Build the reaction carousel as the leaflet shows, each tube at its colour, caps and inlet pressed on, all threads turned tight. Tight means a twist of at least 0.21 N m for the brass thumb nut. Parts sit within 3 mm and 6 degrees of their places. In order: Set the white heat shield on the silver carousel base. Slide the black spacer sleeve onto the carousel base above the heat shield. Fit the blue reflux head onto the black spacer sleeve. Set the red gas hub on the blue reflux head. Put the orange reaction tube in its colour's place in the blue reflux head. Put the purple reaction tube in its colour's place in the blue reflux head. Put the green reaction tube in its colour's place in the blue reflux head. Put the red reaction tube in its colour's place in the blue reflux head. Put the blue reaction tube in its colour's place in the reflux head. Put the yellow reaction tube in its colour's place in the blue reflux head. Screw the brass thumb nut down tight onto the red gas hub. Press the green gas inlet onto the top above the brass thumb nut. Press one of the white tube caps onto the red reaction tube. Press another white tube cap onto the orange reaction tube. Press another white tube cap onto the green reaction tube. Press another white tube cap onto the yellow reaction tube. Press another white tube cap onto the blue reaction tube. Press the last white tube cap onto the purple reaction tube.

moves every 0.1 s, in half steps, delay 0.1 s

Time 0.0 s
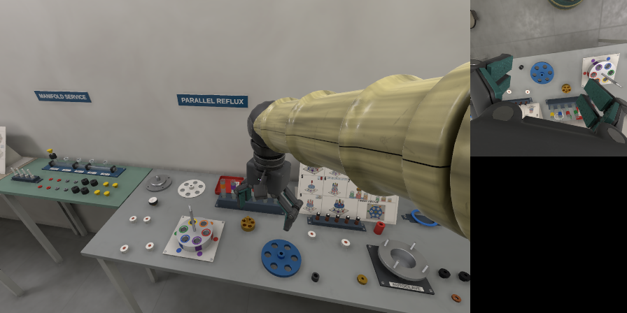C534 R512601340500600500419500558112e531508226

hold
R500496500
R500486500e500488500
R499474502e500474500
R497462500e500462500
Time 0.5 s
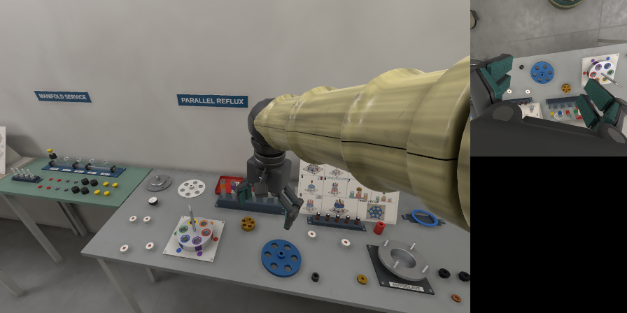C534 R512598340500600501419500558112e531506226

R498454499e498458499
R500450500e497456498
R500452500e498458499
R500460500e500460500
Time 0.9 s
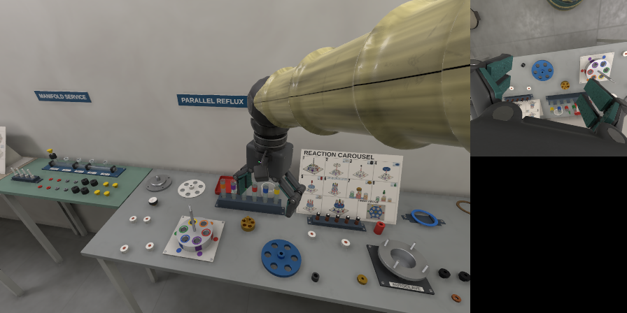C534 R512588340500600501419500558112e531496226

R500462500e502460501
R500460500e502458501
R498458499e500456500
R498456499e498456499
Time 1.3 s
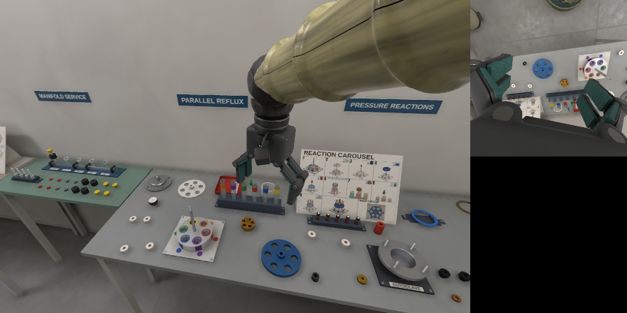C534 R512579340500600500419500558112e531487226

R499456502e500458500
R499458502e500458500
R500460500e500458500
R500460500e500458500
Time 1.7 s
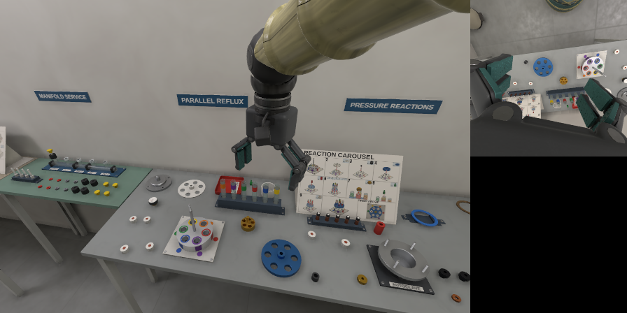C534 R512570340500600500419500558112e531478226

R498458499e500458500
R498458499e500458500
R499466502e503460502
R499478502e504470505
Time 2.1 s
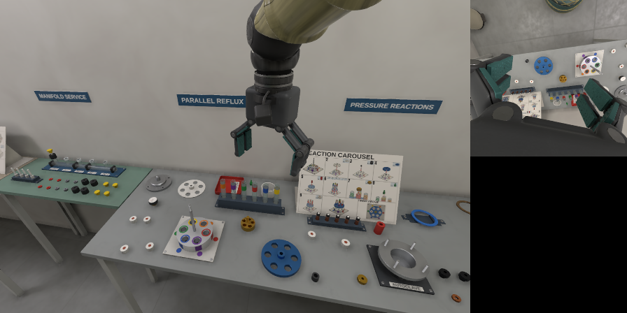C534 R512561340500600501419500558112e531469226

Re500484503
R500498500
hold
hold
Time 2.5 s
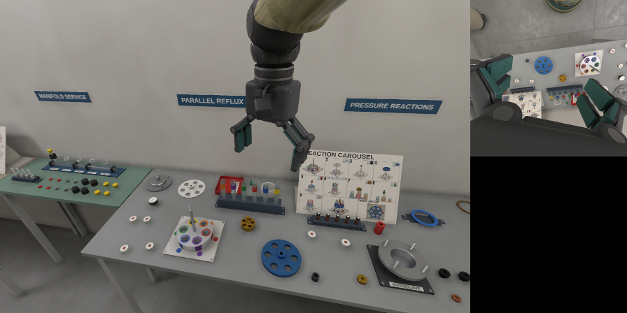C534 R512560340500600500419500558112e531467226

hold
B500500501
B500500511
B500500527
R496500502 B500500539
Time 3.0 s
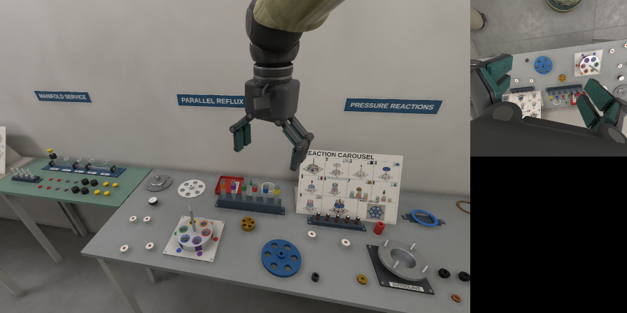C534 R510560342500600501418499557112e530467230

B500500538
B500500525
B503500510
R506498495 B511500505
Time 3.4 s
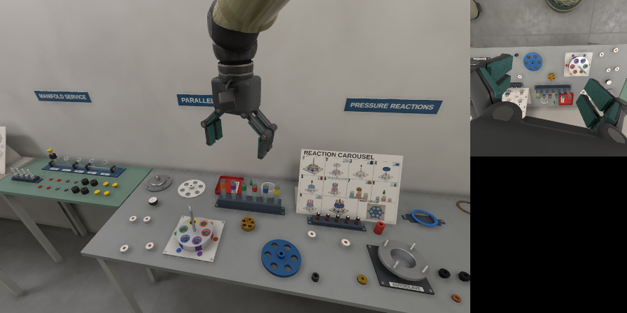C534 R496560351500600500413500549112e528467240

B523500509
B535500516
B544501521
R498502506 B552501524
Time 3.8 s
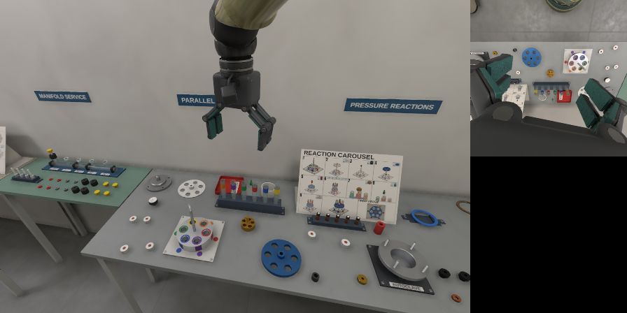C534 R497560363500600501411500546112e533467257

B557501525
B560501526
B559502527
B556501526
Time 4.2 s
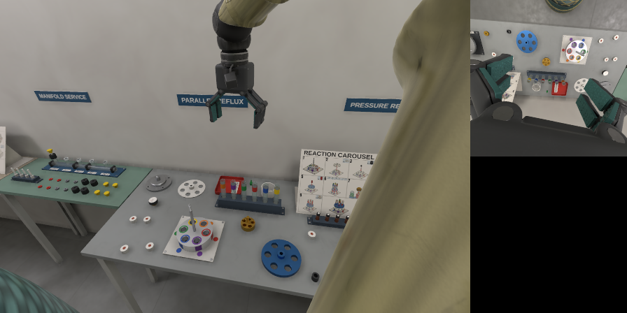C534 R496560390500600501408500539112e540467288

B551501522
B543501519
B532501514
B520500508
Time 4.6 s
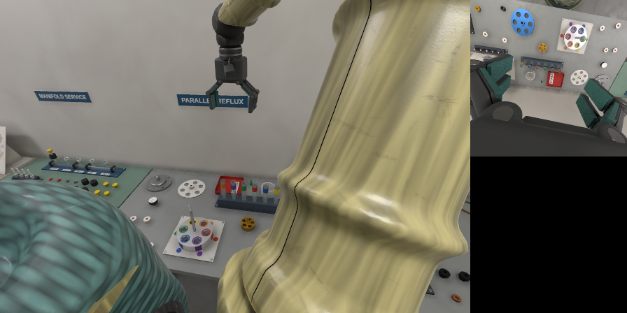C534 R493561414500600500406500533112e544467311

hold
hold
hold
hold
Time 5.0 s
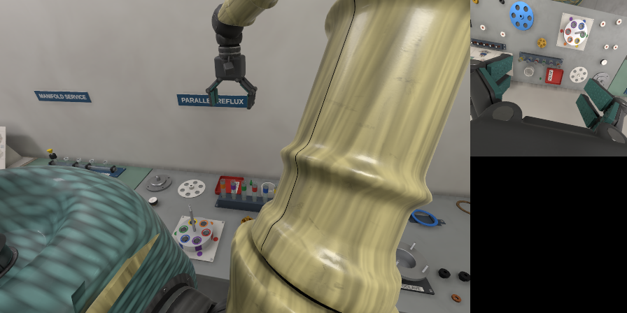C534 R493560417500600500405500532112e544467314

hold
hold
hold
hold
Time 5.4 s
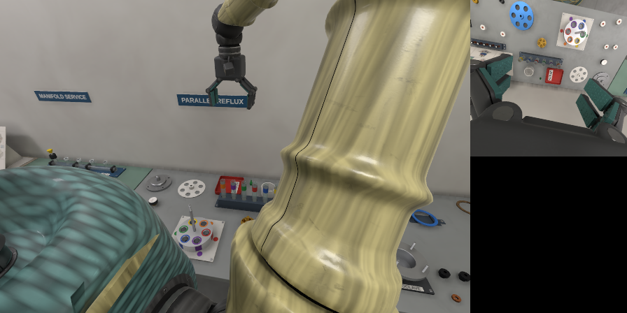C534 R493560417500600500405500532112e544467314

hold
hold
hold
Re528518509
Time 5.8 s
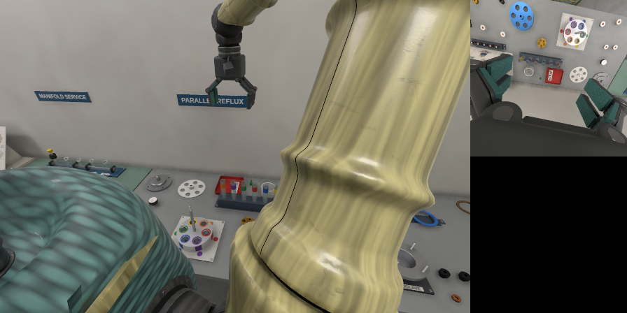C534 R493560417500600500405500532112e544467314

Re554536518
R502502501e563544522
Re561546526
Re558548526
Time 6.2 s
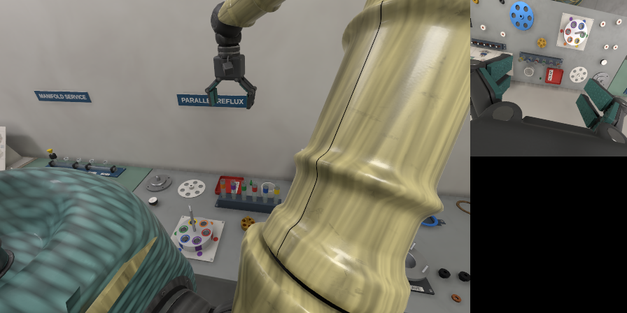C534 R493560417500600501405500532112e556476318

Re554552525
Re551554526
Re550556527
R500500500e546556529
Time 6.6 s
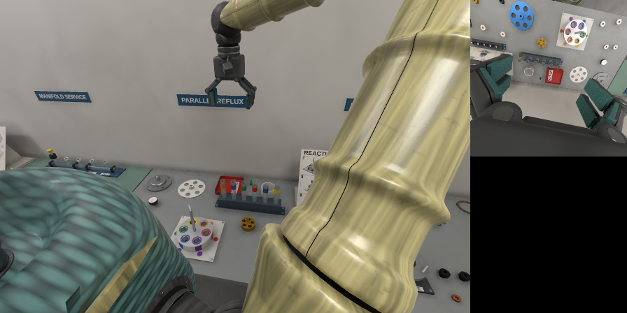C534 R493560417500600501405500532112e567487323

R496502499e543558530
Re538560529
Re534562531
Re533564530
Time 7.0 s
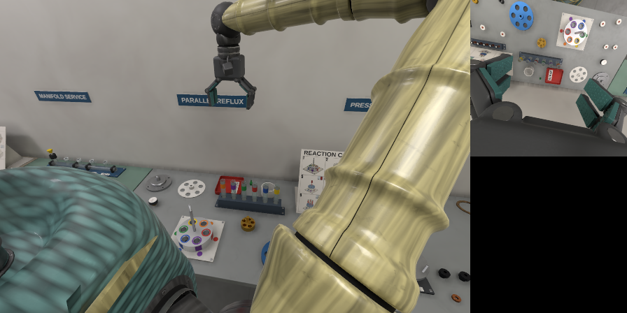C534 R493560417500600501405500532112e576500329

Re529564532
Re526564532
R497500500e522564531
Re519566532
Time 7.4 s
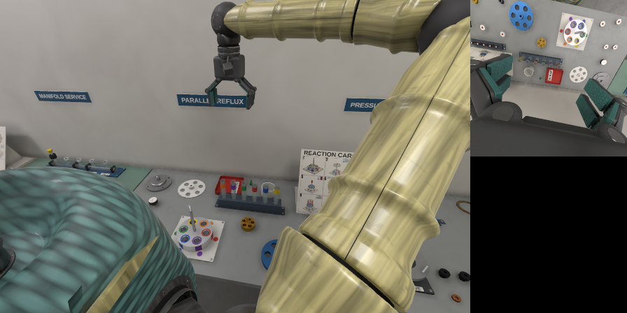C534 R493560417500600501405499532112e582513336

Re514558528
hold
hold
hold
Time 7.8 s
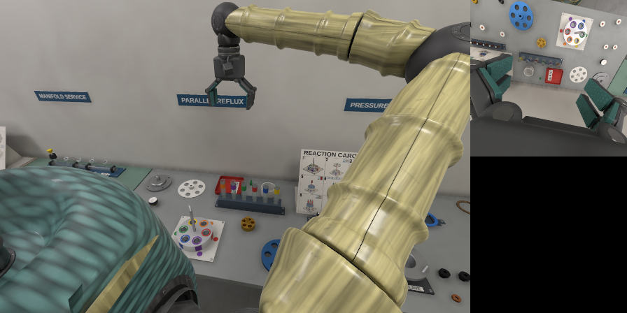C534 R493560417500600501405499532112e583521339

hold
hold
R490518507
R478540516501498498500e488516523
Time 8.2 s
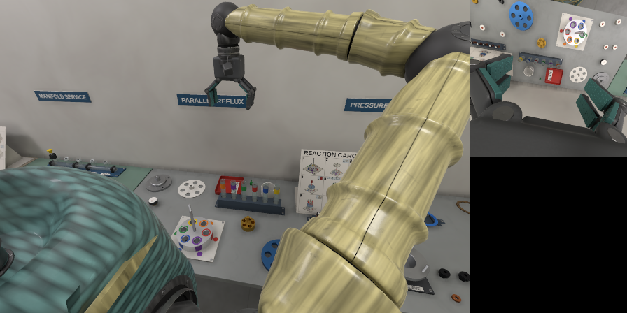C534 R493561417500600501405499532112e583521340

R464562528505496496500e481526536
R456578535508494496500e476528539
R454586538512492497500e474528538
R452588537515492496500e474530538
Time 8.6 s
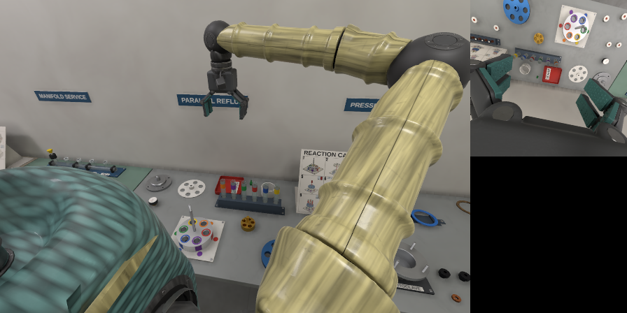C534 R485575423502600504404501529112e578527348

R452586537517490498500e474530538
R454588538517490498500e474534538
R453590540517490498500e472534537
R453590540518490496460e467534538
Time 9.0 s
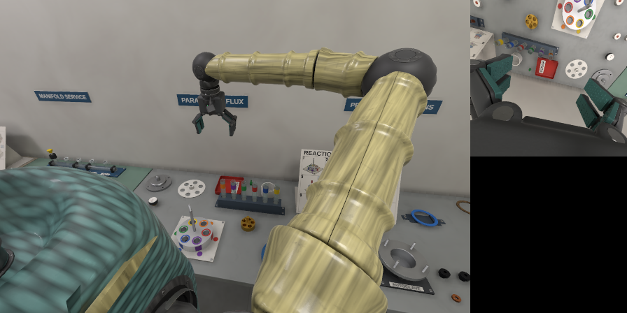C534 R475594432504599516403500523112e572534357

R452588537518490496460e467536538
R452588537517490498460e468538536
R453586540518490499460e465540536
R454588541518490499500e464542535
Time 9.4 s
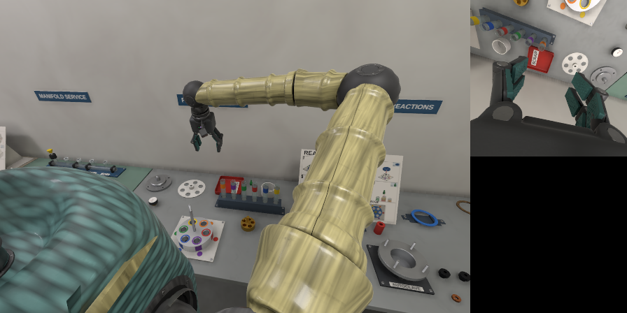C534 R466610439505596526401501516069e566539363

R454588538517490500500e462544534
R454588538517492500500e463548532
R453588540518492499500e460552533
R454588541518490499500e460550530
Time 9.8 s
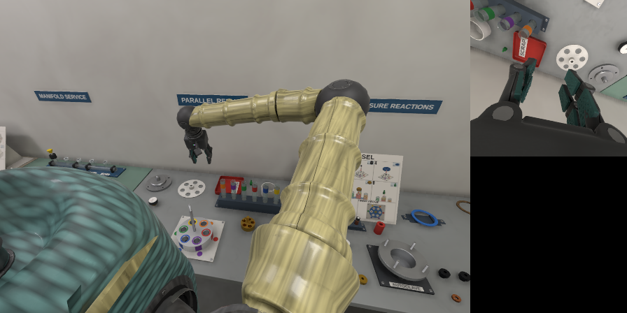C534 R455632449504592539400500509052e555552373

R453588540517490500500e458554529
R453586540517490500500e457558528
R456586539517490500500e456560525
R456588539517490500500e459564522
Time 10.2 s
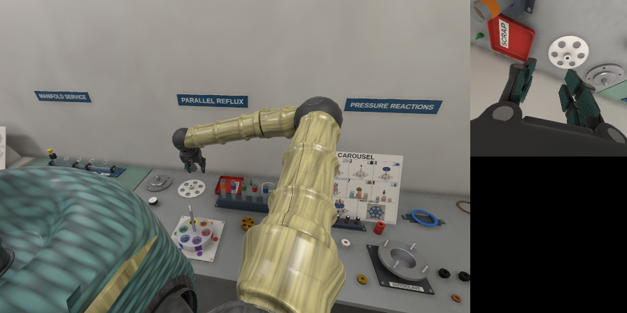C534 R445651458501587550400500502052e545564379

R454588541517490500500e454568521
R456584542517492500500e453566520
R460580537514494501500
R466566532509496502500
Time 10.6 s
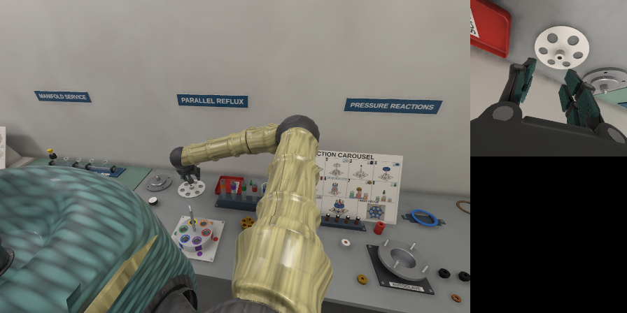C534 R436669467498580559400500496052e535578383

R476548525504496501500
R485532516e483532502
R491514508e492520501
Re497508500
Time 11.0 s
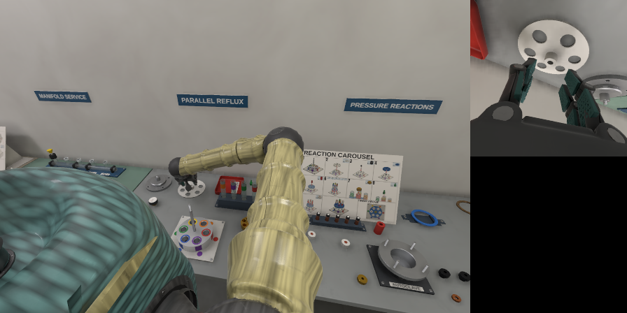C534 R431679472496579561400500493052e530584384

hold
hold
R502508514
R503514530
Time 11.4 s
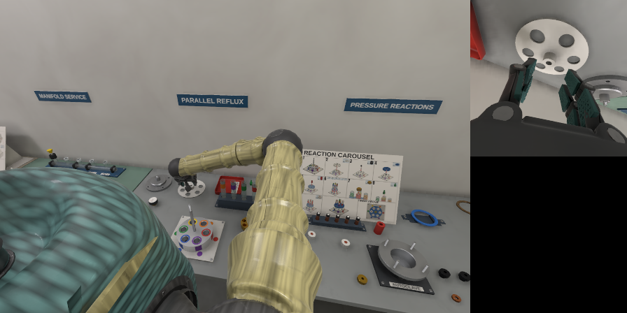C534 R431679472496579562400500493052e529585384

R502520537
R500520533
R498524519
R501526506
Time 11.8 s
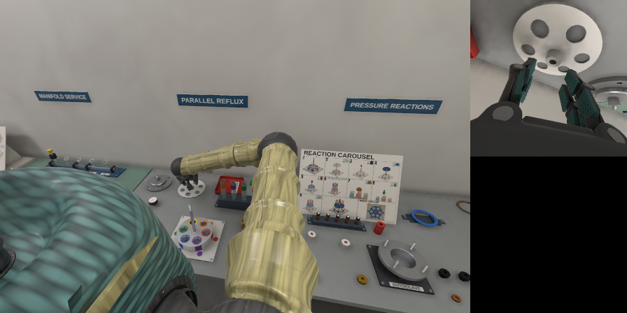C534 R431683479496579561400500493052e525588385

R502526501
R500522500
R498514499
hold
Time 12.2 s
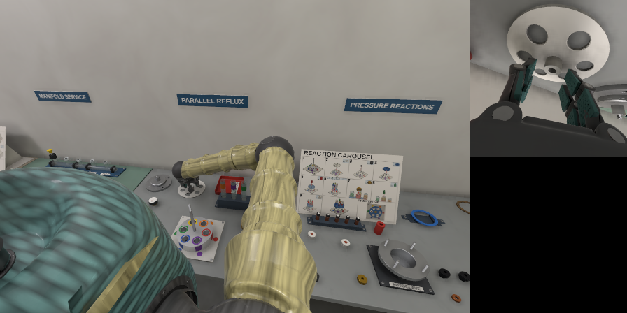C534 R431689479496579562400500493052e524591385

hold
R500498500500500500460
hold
hold
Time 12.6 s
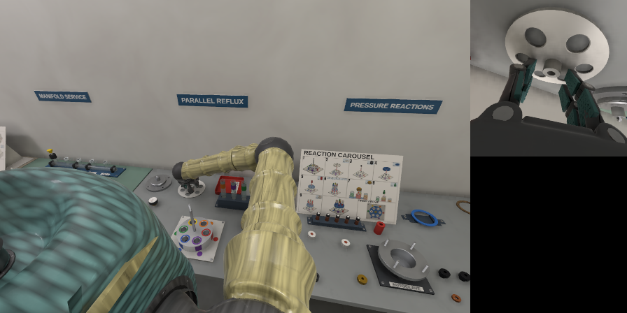C534 R431689479496579562400500493040e524591385

hold
hold
hold
R501476498e507492500
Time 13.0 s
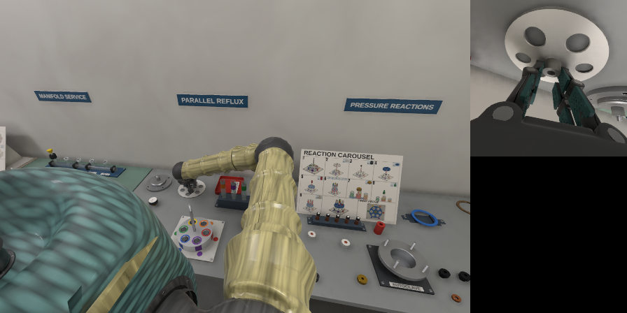C534 R431689479496579562400500493027e524591385

R503450492e518472499
R508426476500494500500e538448496
R515416454500486500500e557432490
R520416437500482500500e573430482
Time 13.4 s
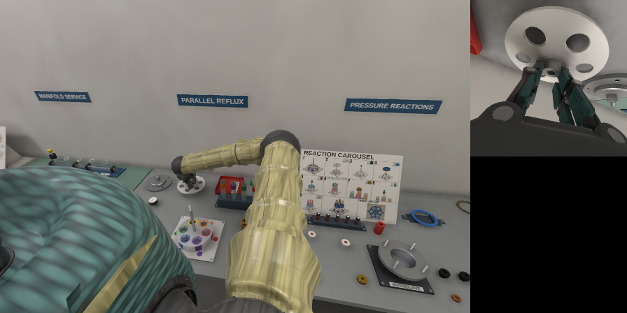C534 R433675474493578562401500489027e532581384

R523418430500480500500
R522424424500478500500
R523426422498478499500e577436468
R526430419497478500500
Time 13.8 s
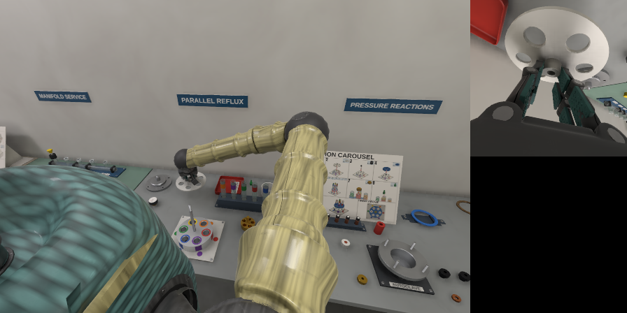C534 R438659458484578560403501474027e548567378

R527432418497478500500
R526432415500478500500
R528436413500480500500
R526440412497480500500e563446452
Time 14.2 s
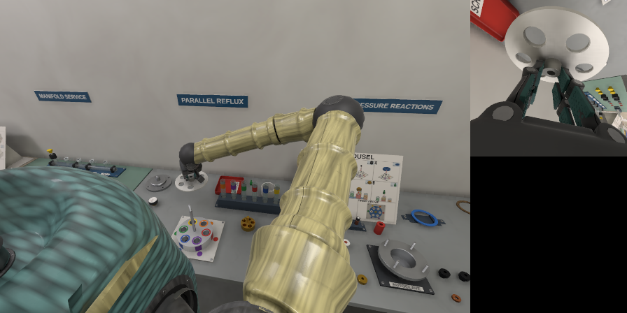C534 R443644440475578557409501459027e563554369

R529442412497478500500e564452448
R530448407500478500500
R531454406500478500500
R528468409497482500500
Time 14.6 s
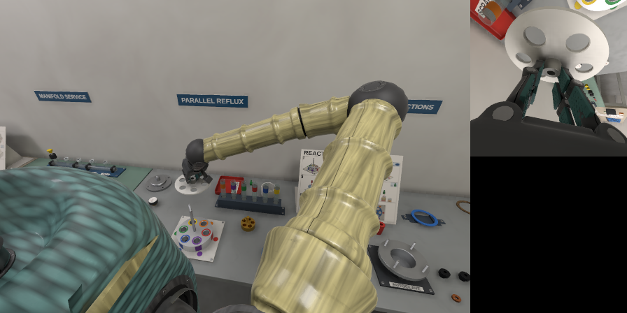C534 R450633421466578553416501446027e576544357

R524480421497488500500
R520494440498492499500
R514502461
R506504479
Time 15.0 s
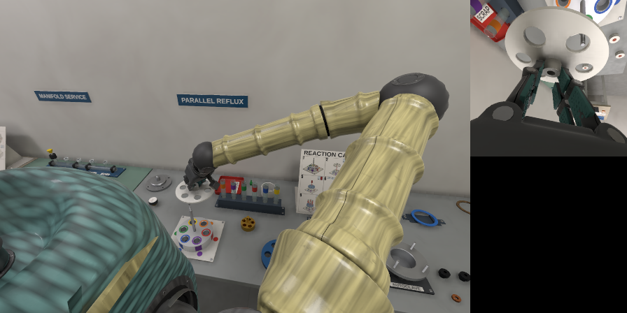C534 R454631408463578550420500441027e583541350

hold
hold
hold
R488500483
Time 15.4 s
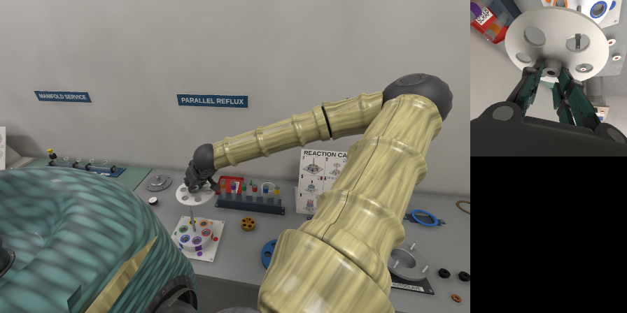C534 R454631407463579550420500440027e583541350

R474504468
R468512463e486528522
R473520470e490530520
R486526482e494530515
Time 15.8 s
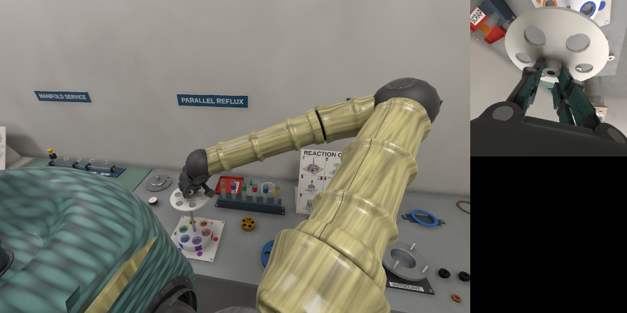C534 R449634400464579550420501441027e581546354

R495532494e496528512
R498530499e498526509
R500530500e501526506
R500532500e504528505
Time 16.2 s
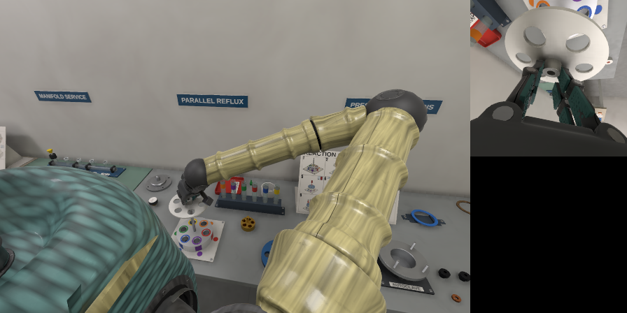C534 R448641399463579550420500440027e580552356

R501536498e500532507
R500542500e501536508
R500550500e501542508
R498566499e500556510
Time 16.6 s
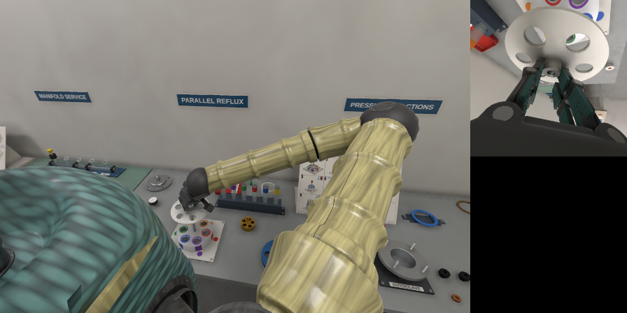C534 R448650399463579550420500440027e580560358

R501578498e494568511
R501584498e496572509
R500582497
R500574497
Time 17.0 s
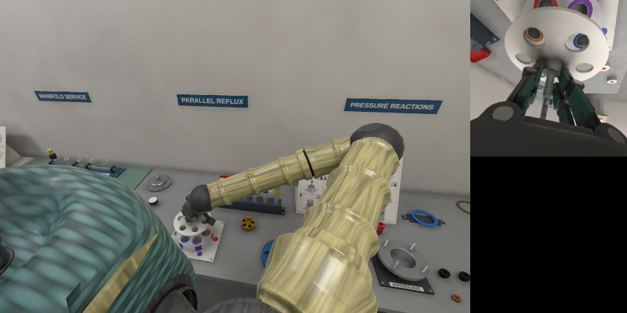C534 R448668399463579550420500441027e579575360

R501560498
R501540498
R501526498500500500500
R500512497
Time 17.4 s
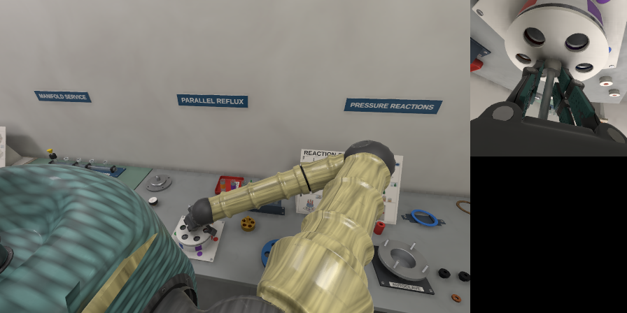C534 R448678400463578550420500441026e579584360

hold
hold
hold
R500498500500500500517
hold
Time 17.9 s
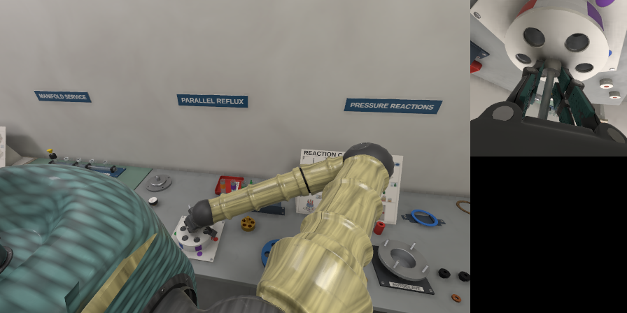C534 R448678400463578550420500441026e578584360

hold
hold
R498488499
R498466499
